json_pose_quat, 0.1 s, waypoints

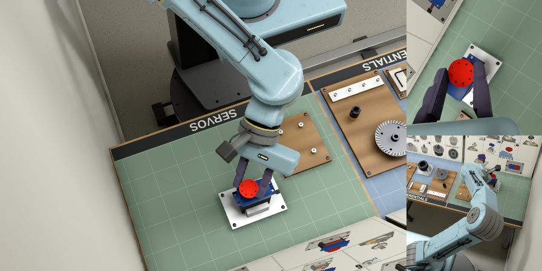R 549 -216 100, 48 -48 -73, -74 -67 -5, 32. Camera 825 -356 965, -40 11 -91, 35 94 -4
{"arm": {"position": [0.549, -0.216, 0.100], "rotation": [0.128, 0.847, -0.385, 0.343], "gripper": 0.032}}

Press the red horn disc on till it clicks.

{"arm": {"position": [0.549, -0.216, 0.102], "rotation": [0.134, 0.849, -0.383, 0.339], "gripper": 0.001}}
